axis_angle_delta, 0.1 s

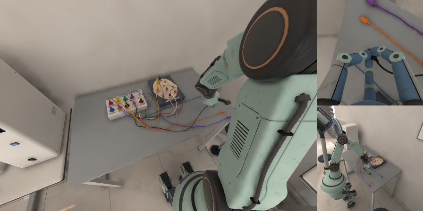R 315 -288 93, 0 -54 -84, 4 84 -53, 3, tips 0 -5 144, 10 3 146, -12 4 146. Base. Head -22 52. Camera 46 182 629, 57 -23 -79, -37 -93 0

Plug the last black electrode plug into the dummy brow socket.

position: 2.9 1.4 0.7; rotation: 0.98 -0.15 -0.15 6.9; gripper: 0.1; thumb: 0.0 0.9 -0.5; index: -2.0 -0.9 -1.3; middle: 1.9 -0.8 -1.1
base: 0.0 0.0 0.0
